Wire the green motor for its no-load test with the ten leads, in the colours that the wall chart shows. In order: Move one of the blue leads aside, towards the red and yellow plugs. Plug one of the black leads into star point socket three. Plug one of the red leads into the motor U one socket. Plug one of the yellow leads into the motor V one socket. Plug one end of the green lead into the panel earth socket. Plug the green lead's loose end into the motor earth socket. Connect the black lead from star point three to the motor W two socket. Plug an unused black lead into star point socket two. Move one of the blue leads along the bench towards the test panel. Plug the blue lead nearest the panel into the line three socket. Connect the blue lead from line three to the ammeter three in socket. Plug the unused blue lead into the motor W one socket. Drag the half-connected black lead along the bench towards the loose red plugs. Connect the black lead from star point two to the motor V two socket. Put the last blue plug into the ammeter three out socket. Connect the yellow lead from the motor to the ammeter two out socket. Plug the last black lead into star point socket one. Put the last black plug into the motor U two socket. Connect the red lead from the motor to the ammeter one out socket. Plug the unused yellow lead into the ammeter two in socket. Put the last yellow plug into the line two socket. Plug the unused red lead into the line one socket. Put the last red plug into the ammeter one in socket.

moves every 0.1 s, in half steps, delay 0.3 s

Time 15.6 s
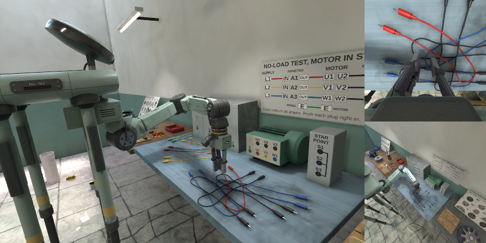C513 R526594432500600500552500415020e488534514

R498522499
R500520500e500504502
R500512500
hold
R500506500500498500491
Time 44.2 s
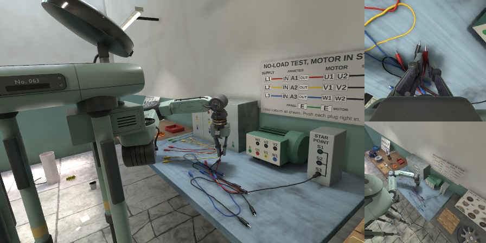C513 R535590468505599512593500464011e452540501

R562486460503548497500
R566484457503550497500e565494488
R563486462503546495500e555496489
R554494470503538495500e547500489
R550508486501528498500
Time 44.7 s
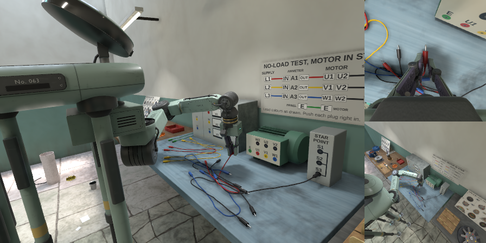C513 R549587459510599511574500433011e465540500

R543520500501516498500
R531524509500508498500
R519520510
R508512506
R502504501
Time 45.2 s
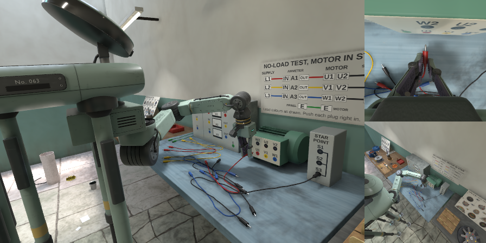C513 R563589454515598510554500416011e478541497

hold
hold
hold
R505500503
R510502506500502500500
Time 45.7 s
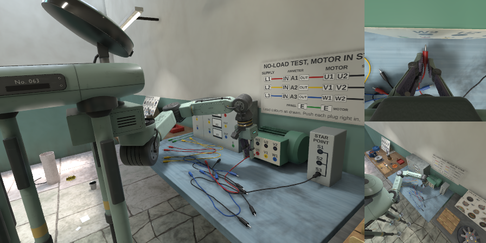C513 R564591455515598509553500415011e479543497

R510502506
R510500506
R512500507
R512500507
R515500509
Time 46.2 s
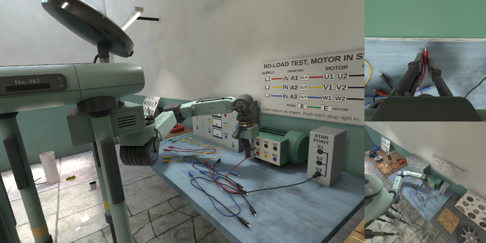C513 R566591456515598509553500415011e480544497

R519500510
R519498512
R517498510501500498500
R515500509
hold
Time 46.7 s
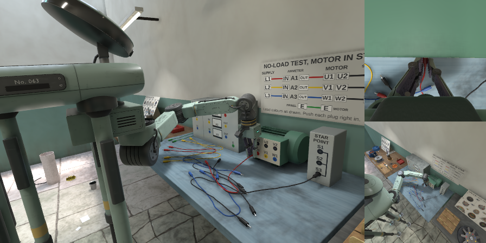C513 R569591459514599509553500415011e482544497

hold
R504500501e494494501
R500500498e492492502
R498498499
R498498499
